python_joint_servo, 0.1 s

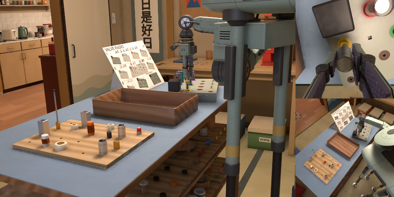R joints 83 106 -73 117 -68 97 15, 604 -143 137, 0 0 -100, 39 -92 0, 25. Torso joints 619. Base. Camera -557 1004 439, 77 -59 -25, -62 -78 -4
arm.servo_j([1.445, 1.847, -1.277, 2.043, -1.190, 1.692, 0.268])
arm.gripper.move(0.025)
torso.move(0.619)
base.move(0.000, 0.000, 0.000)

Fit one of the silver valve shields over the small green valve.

arm.servo_j([1.440, 1.868, -1.251, 2.003, -1.162, 1.721, 0.248])
arm.gripper.move(0.000)
